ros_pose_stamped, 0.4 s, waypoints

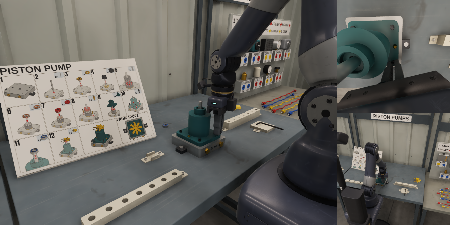R 359 -35 54, 0 1 -100, 27 -96 -1, 8. Base. Camera -19 519 352, 70 -62 -34, -66 -75 1
pose: {position: {x: 0.3589, y: -0.0348, z: 0.0544}, orientation: {x: -0.991, y: -0.134, z: 0.001, w: 0.003}}
gripper: {position: 0.0082}
base: {forward: 0.0000, left: 0.0000, turn_left: 0.000}

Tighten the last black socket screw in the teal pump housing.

pose: {position: {x: 0.3610, y: -0.0373, z: 0.0549}, orientation: {x: -0.932, y: -0.363, z: 0.000, w: 0.000}}
gripper: {position: 0.0232}
base: {forward: 0.0001, left: 0.0000, turn_left: 0.000}
